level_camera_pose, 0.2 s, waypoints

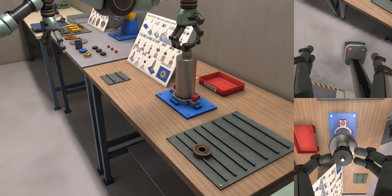R 142 316 962, 0 100 0, -85 0 -53, 44, tips 0 -31 129, 12 30 131, -12 30 131. L -446 370 1195, 0 100 0, 76 0 -65, 126, tips 0 75 145, 12 -74 147, -12 -74 147. Base. Camera 550, -1 48 88, 100 3 0
R535579491500600500415500447044t500500500i500500500m500500500 L389593549500600500576500435126t500500500i500500500m500500500 B500500500

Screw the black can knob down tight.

R535579491500600500415500448033t500507500i500495500m500495500 L389593549500600500576500436126
